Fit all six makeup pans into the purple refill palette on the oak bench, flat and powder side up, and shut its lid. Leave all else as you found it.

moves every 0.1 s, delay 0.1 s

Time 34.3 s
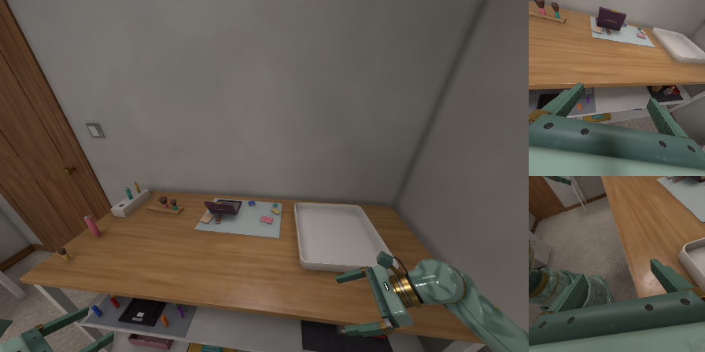C528 R549623315421559513519504598110e617598239 L401625306541548577590493456110e376580193 E492528

hold
B501501502
B505502507
B510505515
B515508523
B520510530
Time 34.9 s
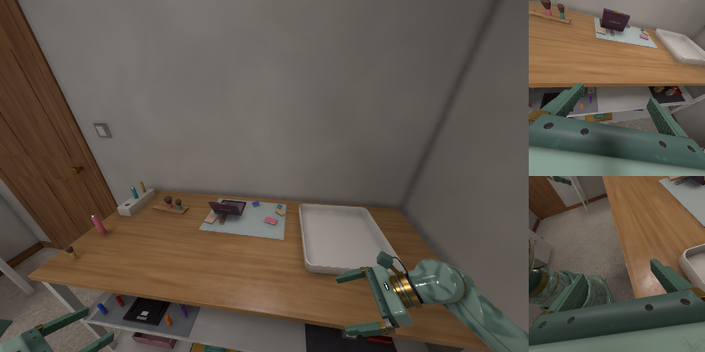C528 R549623315420559513519504598110e617598238 L400625306541548577590493456110e376580193 E492528

B524512536
B527514541
B531516547
B533518550
B534519553
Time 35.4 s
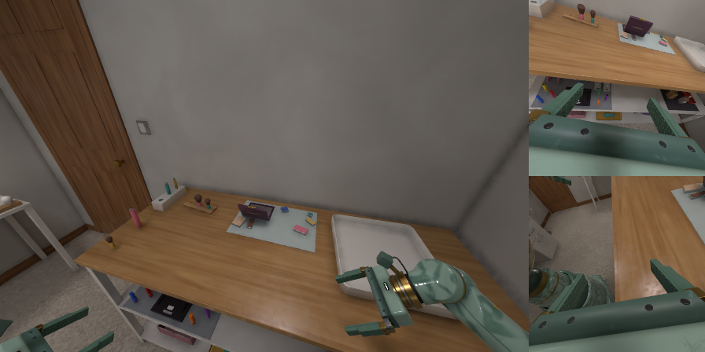C528 R549623315420559513519504598110e618598236 L400625306541548577590493456110e376580194 E492528

B535519554
B536519554
B535519553
B534518551
B532516548
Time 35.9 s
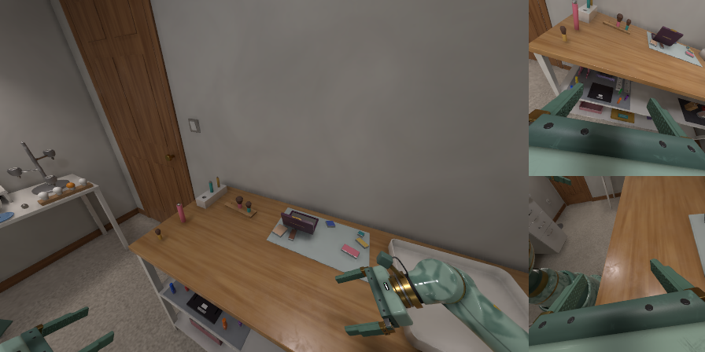C528 R549623314421559513519504598110e618598235 L400625305541548577590493456110e377580193 E492528

B529515544
B525514539
B521511533
B517509526
B512506518
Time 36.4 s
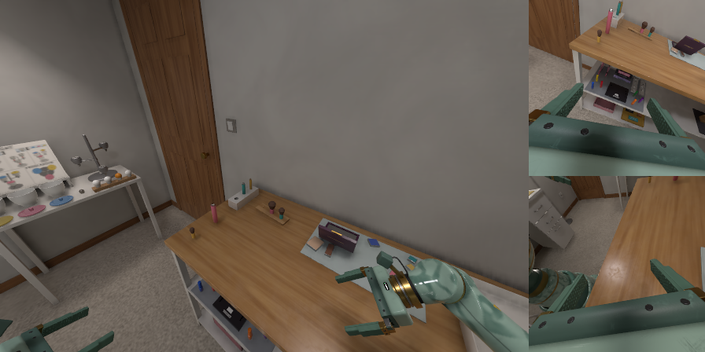C528 R550623314421560513519504598110e618598237 L401625306542548577590493456110e377580193 E492528

L501499499 B508503511
hold
hold
hold
hold
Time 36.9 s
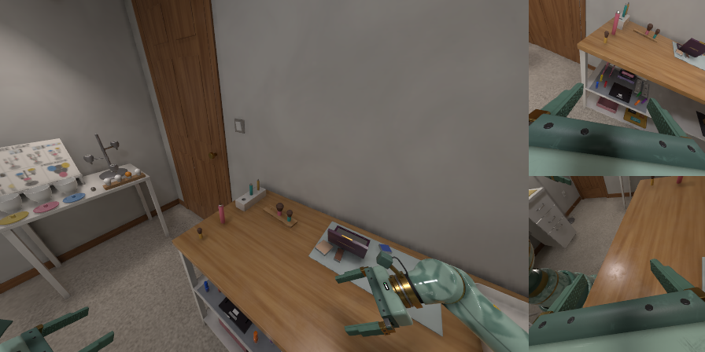C528 R549623315421559513519504598110e617598239 L401625306541548577590493456110e376580193 E492528

hold
hold
hold
E495499
E473494
E441486
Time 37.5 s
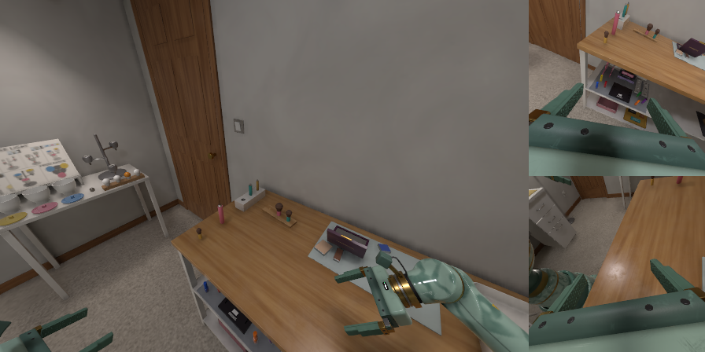C528 R549623315420559512518504598110e617598241 L400625305541548578590493457110e376580192 E492528

E408477
E387472
E385472
E403477
E437485
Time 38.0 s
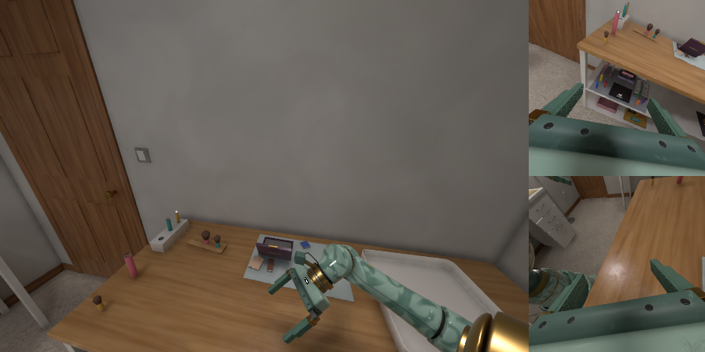C521 R502625327424559473469504595110e598601294 L376628248499548588600493505110e409582137 E463521

hold
hold
hold
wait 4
R500500500
R498501501499501498500
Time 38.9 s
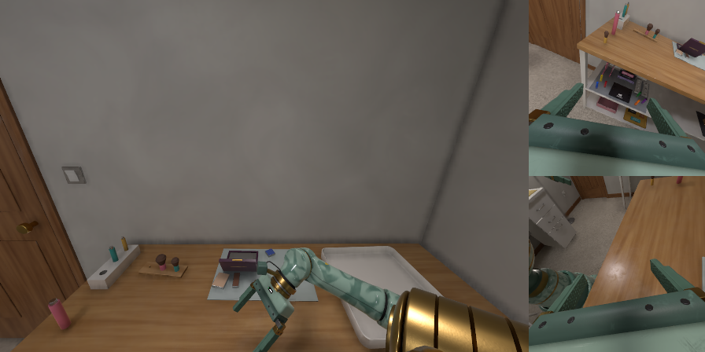C519 R486626326430559461454504589110e586602309 L375629227485548586598493521110e425583124 E454519

R496501503498501497500
R494502505496502495500
R492503507496503493500
R491504510495504490500
R491504512494506488500e486493521
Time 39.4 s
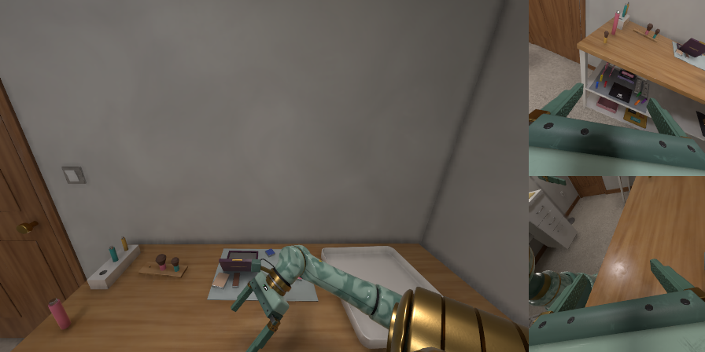C519 R484627328433562460457511590110e583601313 L375629227485548586598493521110e425583124 E454519

R491504516495508486500e485490524
R491504520495510484500e483488525
R493504525496512483500e481485526
R495503529497515481500e482482526
R498501535498518480500e482478527
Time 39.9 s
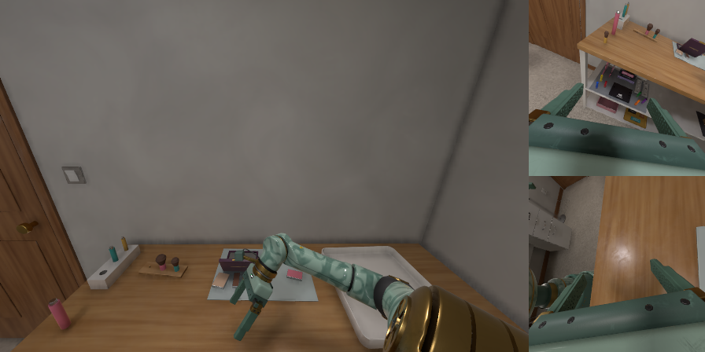C519 R479630338445575462477530593110e574596326 L375629227485548586598493521110e425583124 E454519

R502498541499521479500e483475527
R507494546501525478500e485472525
R512490552502529478500e487468523
R518486556504532480500e490466520
R524481558506534482500e494465517
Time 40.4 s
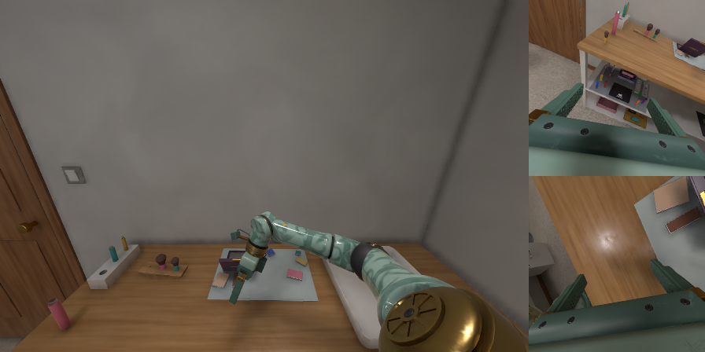C519 R481628360465592479529531590110e565582339 L375628227485548586598493521110e425583123 E454519

R531476559507537483500e497464514
R536472559507540485500e499465511
R541468557508541487500e500466509
R544466552509541490500e505469505
R548465547510541492500e507471503
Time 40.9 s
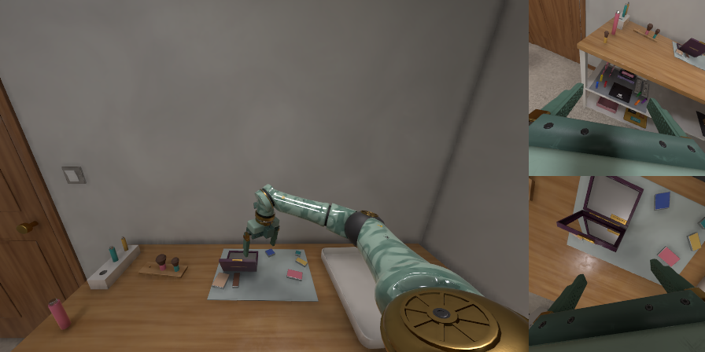C519 R498615391489599505587507550110e564564346 L375629227485548586598493521110e425583124 E454519

R550465542510540494500e508473501
R550466535509538496500e508476500
R549469529508535497500e509480498
R546473523508532498500e510483497
R541476517507529499500e509486497
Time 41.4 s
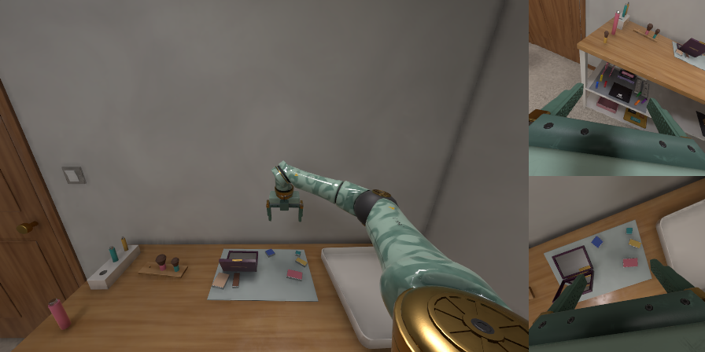C519 R524597411509597521598496480110e568551346 L375629227485548586598493521110e425583124 E454519

R537480513506525499500e507489497
R531484510505521499500e506492497
R524488506504516500500e505494498
R518492504503511500500e505496498
R510495502502506500500
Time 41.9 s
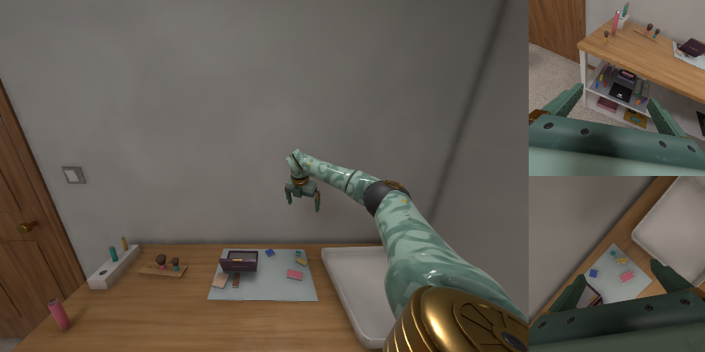C519 R543587418520595525580499440110e572545345 L375628227485548586598493521110e425583124 E454519

R504498500
hold
R500499500
hold
R500500500
R500502500 L500502500
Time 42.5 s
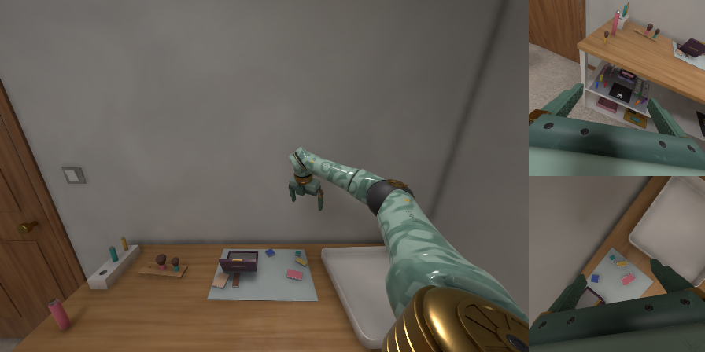C519 R545586419521594525577500436110e573544344 L375629227485548586598493521110e425583124 E454519

R500506500e499508501 L500506500e498503500
R500511500e499515502 L500511500e496506499
R500516500e500520502 L500515500e496510499
R500520500500501500500e500523502 L500519500e497514500
R500524500e500525502 L500523500e498518501
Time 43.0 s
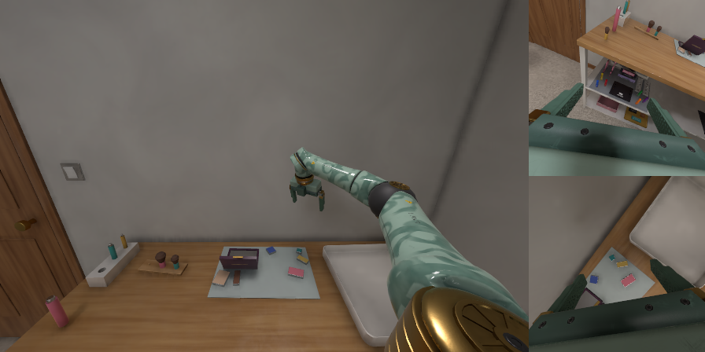C519 R547587417521595525577500436110e574544344 L376629226485548586598493521110e425580122 E454519

R500527500e500526502 L500527500500500500500e499522502
R500527500e501526502 L500528500e500523502
R500524500499499500500e501525502 L500524499e500521501
R500523500e500525502 L500523499e500520501
R500522500500500500500e501524502 L500522500e500520502
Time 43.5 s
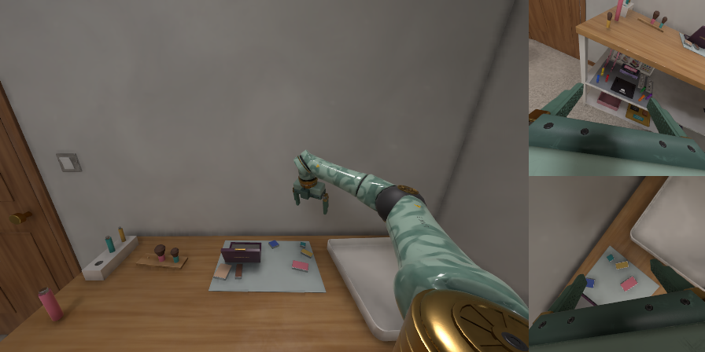C519 R550588415521595524577499436110e578546341 L379630223485548586598493521110e428579120 E454519

R500521500e501523502 L500521500e500519502
R500519500e501521502 L500519500e500518501
R500521499e501522502 L500520500e501519501
R500521499e501523502 L501521500e501520502
R501521500e501523502 L500521500e502520502
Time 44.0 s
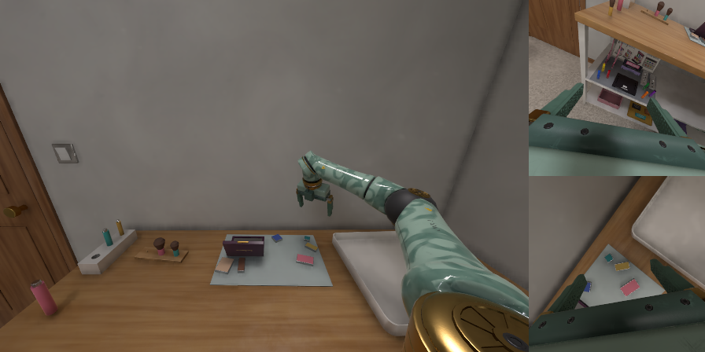C519 R553589411521595525576499436110e582547339 L383631220485548586598493521110e431578117 E454519

R500519500e500521502 L500518500e501518502
R500518500e500519502 L500518500500500499500e501517502
R500516500e500517502 L501517500e501516501
R501519499e501519502 L500519499e502518502
R500519499e501521502 L500519499e502518502
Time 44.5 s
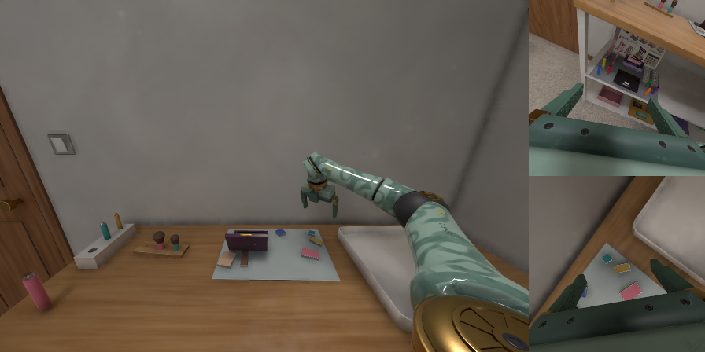C519 R556588408521595525576500436110e586547336 L386630216485548586597492521110e436577115 E454519

R500520500e500521502 L500519500e502519502
R500520500e500521502 L500520500e502520502
R500522500e501522501 L500522500e503521503
R501522499e501521501 L500522500e503521503
R501520499e501520501 L501520500e503519503
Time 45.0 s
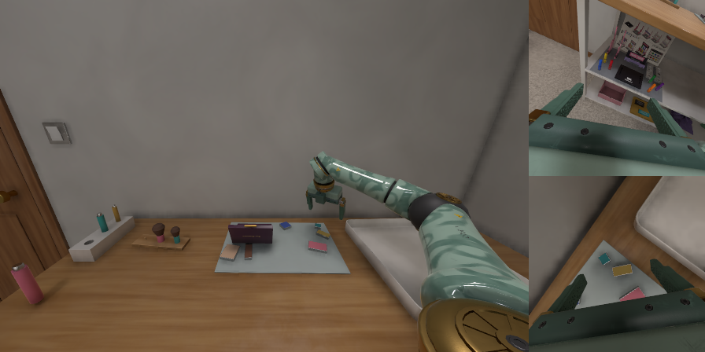C519 R561588403521595525576499436110e591546332 L391630212485549586597492521110e441575112 E454519

R501520500e501520501 L501521500e504520503
R500521500e501520501 L500520500500500501500e504520503
R501519499e501519500 L500519500e504519503
R501515499e501517500 L500515500e503516503
R501511499e501513500 L500511500e503513502
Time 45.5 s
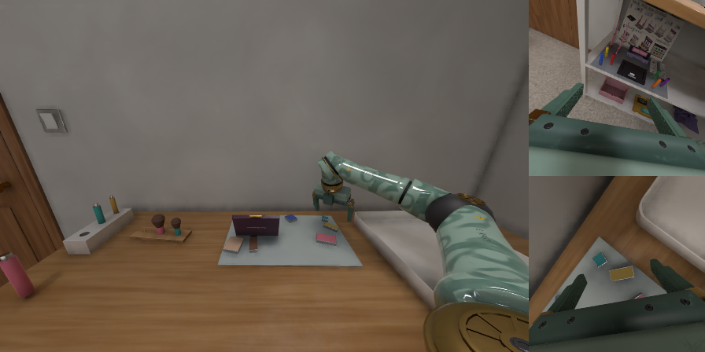C519 R566586399521595525576499436110e597545328 L396628207485549586598493521110e448573109 E454519

R500507499e501507499 L500507499e501508501
R501503499 Le501503500
Re501500499 L501501500501500500500
R500500500 L500500501
hold
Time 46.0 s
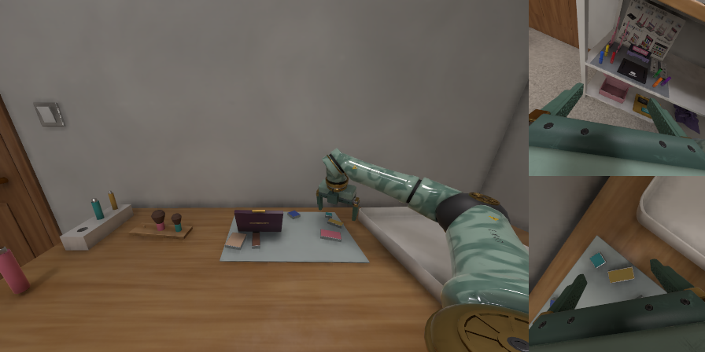C519 R568584397521595525577500436110e599545326 L397626206485548587598493521110e450573108 E454519

R500501500500500500500 L500501499
R500500500
R499494499
R497486499
R494474500
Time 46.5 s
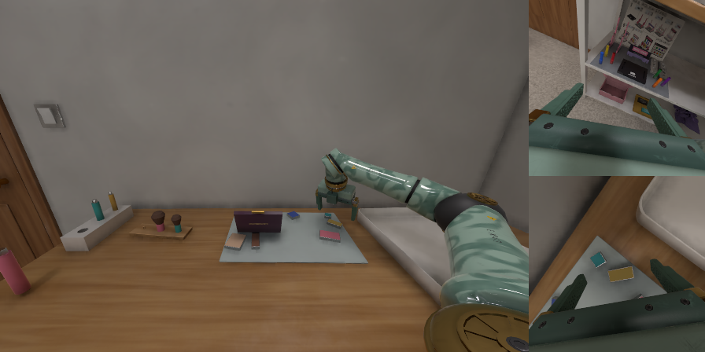C519 R567583397521595525576500436110e598545326 L397627206485548587598493521110e450573108 E454519

R492466500
R493473499
R496485499
R498490500
R497491500
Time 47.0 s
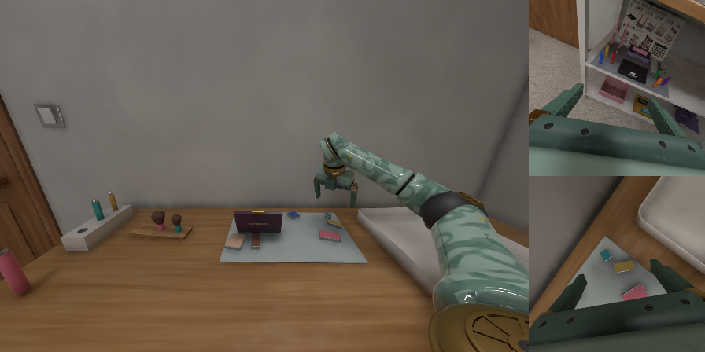C519 R564571397521595525577500436110e594545330 L397628206485548587598493521110e450574108 E454519

R497490499
R498492500
R498490500
R499490499
R498490499
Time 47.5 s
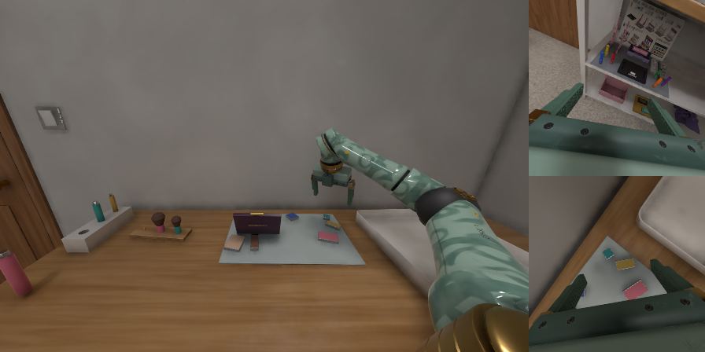C519 R562568397521595525577500436110e592543331 L396629207485548587598493521110e449575109 E454519

R498491500
R498490500
R491482499
R479469497
R468470496
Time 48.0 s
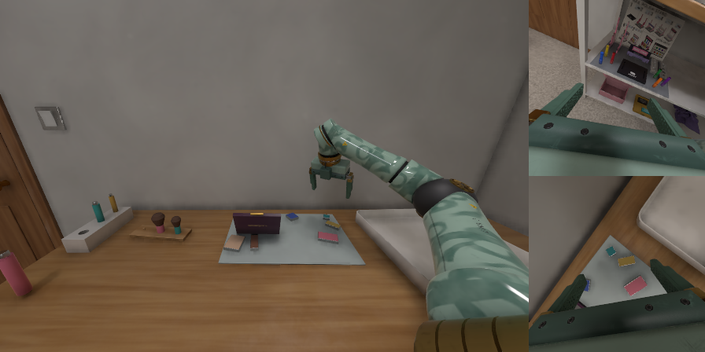C519 R559561397521595525577500436110e590539332 L396629207485548587598493521110e449575109 E454519

R461483495
R465495497
R476499498
R487499498
hold
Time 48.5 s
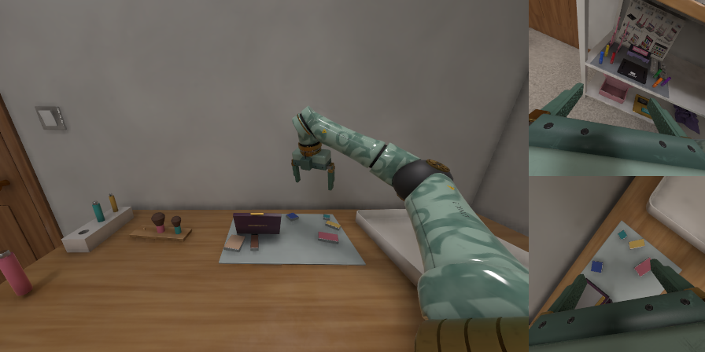C519 R543554396521595525577500436110e580530336 L396629207485548587598493521110e449575109 E454519

hold
hold
R494500499
R487500498e492493502
R483500498e491492502
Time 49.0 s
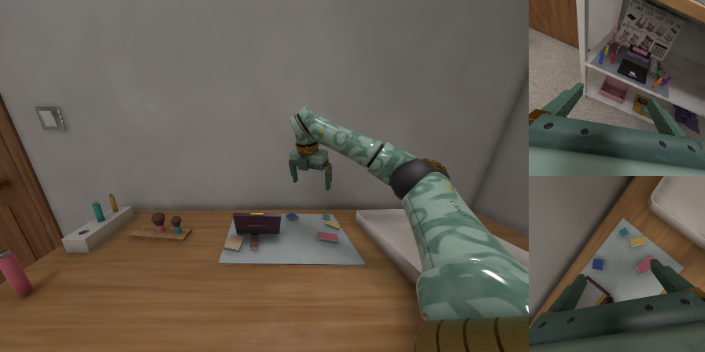C519 R540555395521595525577500436110e579530337 L396629207485548587598493521110e449575109 E454519

R484499498e491493502
R490499498e494494501
hold
hold
hold
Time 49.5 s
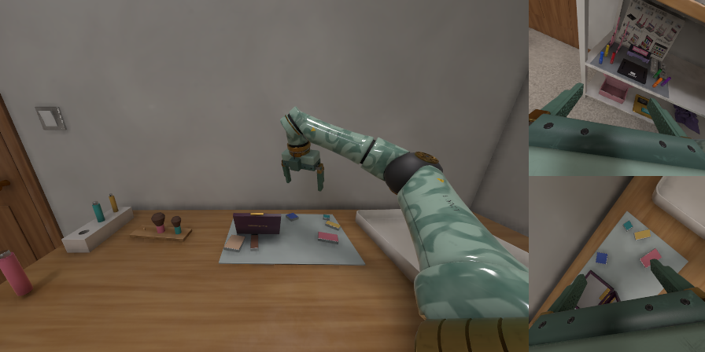C519 R535555395521595524577500436110e576527338 L396629207485548587598493521110e449575109 E454519

hold
R502502499500502500497
R504504497501505500487
R507508494501510500500
R510511492500515500489e506503498
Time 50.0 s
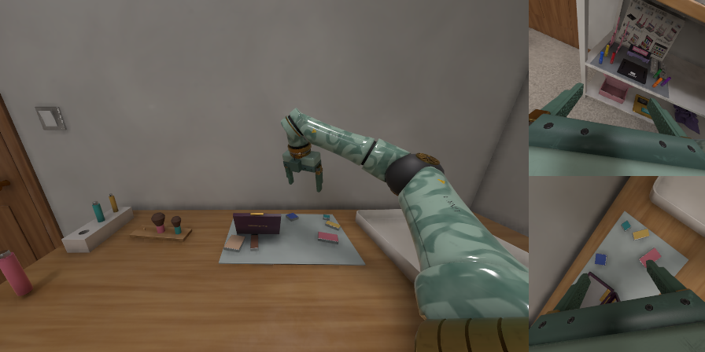C519 R536556394522594524573500432097e576527337 L396629207485548587598493521110e449575109 E454519

R512514491500518500500e506502498
R513516489500519500488
R513516488500519500500
R513516489500519500489
R513516489499519500500
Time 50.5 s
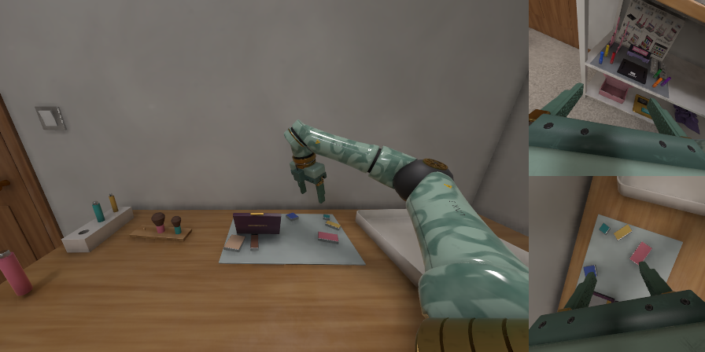C519 R542564389529594516547501412063e580530336 L396629207485548587598493521110e449575109 E454519

R513517489499519500491
R513517489500520500500
R512516489500520500495
R512516488500519500500
R512516488500519500500
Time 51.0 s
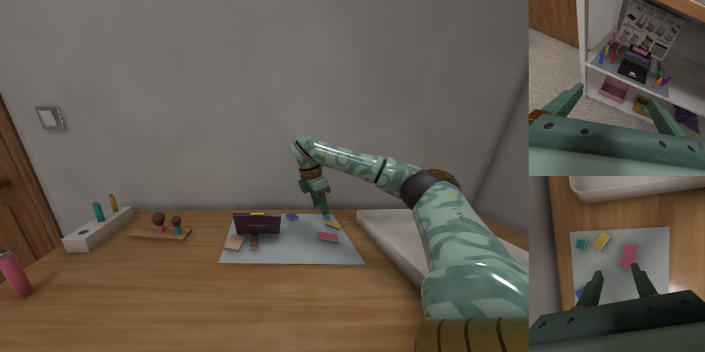C519 R549573383532595504512500401049e585535335 L396629207485548587598493521110e449575109 E454519

R513516489500519500500
R512515489500519500500
R510514490500518500500
R508512492500516500500
R505511494500510500500
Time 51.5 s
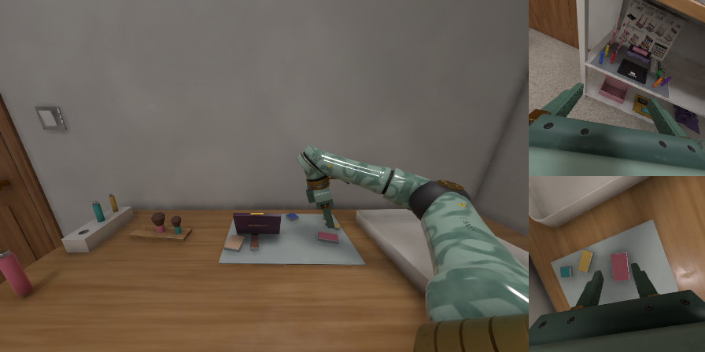C519 R554581378532595493479500402049e589541333 L396629207485548587598493521110e449575109 E454519

R504511496
R502507497500501500500
hold
R500500500
hold
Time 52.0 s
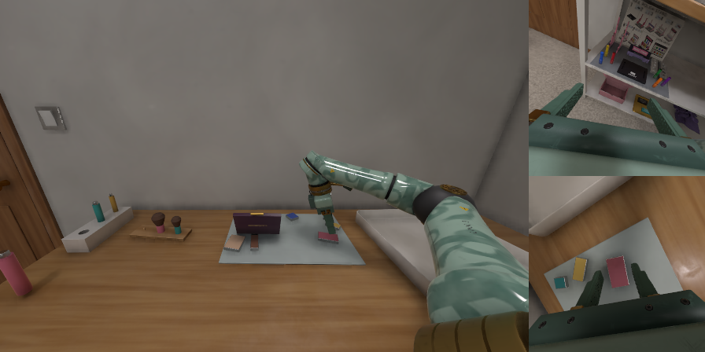C519 R556585376531595491472500404049e591543332 L396629207485548587598493521110e449575109 E454519

hold
R500504500
R501510500500500501500
R501516501500501501500
R501519501500501501500
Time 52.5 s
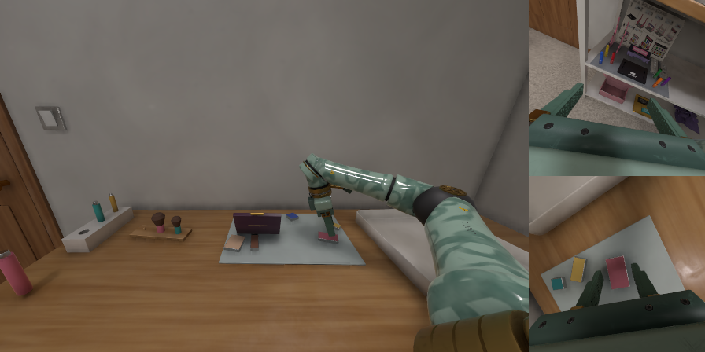C519 R556588376531595491472500404049e591543332 L396629207485548587598493521110e449575109 E454519

R501517500500501501500
R501511499
R500505499
hold
hold
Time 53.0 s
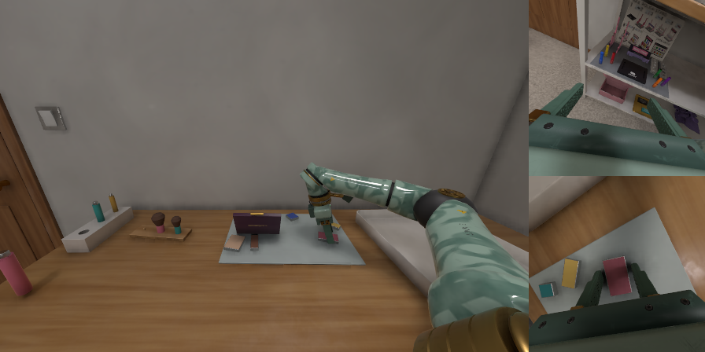C519 R556595376530595491471500404049e592545332 L396629207485548587598493521110e449575109 E454519

R500499500500500500486
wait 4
R501500500500500500496
hold
hold
R500493500
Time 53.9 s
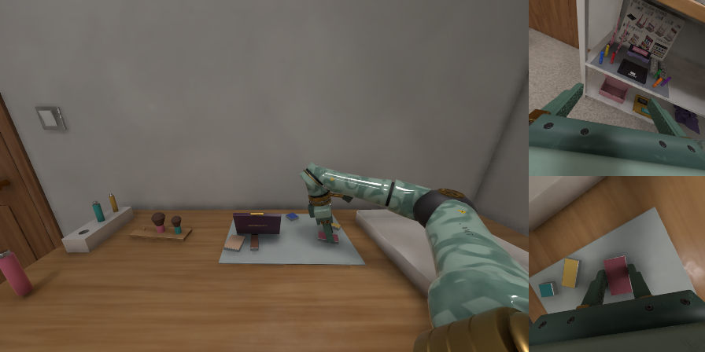C519 R556594377530595491471500404038e592545332 L396629207485548587598493521110e449575109 E454519

R500485500
R496477503500499500500
R492474506500497500500e490488507
R488479509500491499500e488486507
R486486512500485499500e487487507
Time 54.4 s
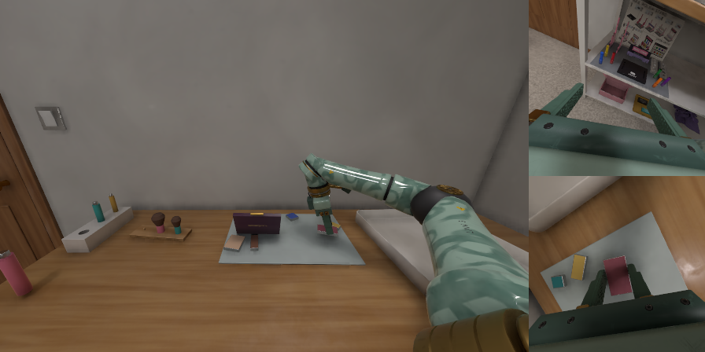C519 R554586378530595491473500404038e590543333 L396629207485548587598493521110e449575109 E454519

R483491515500482500500e484489508
R479491518500480500500e483489509
R478491518500480500500e481490509
R477491518501481500500e481491509
R478492517501481501500e482492506
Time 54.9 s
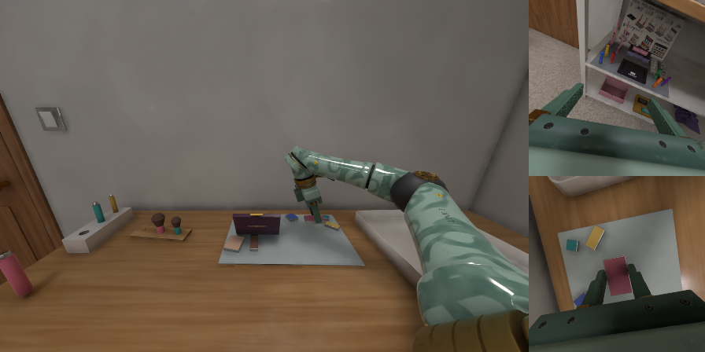C519 R544581386532595501505499400038e580537338 L396630207485548587598493521110e449576109 E454519

R478493516500480501500
R477494515500480500500
R475495514501481500500
R474495513501481500500
R473496513500481500500
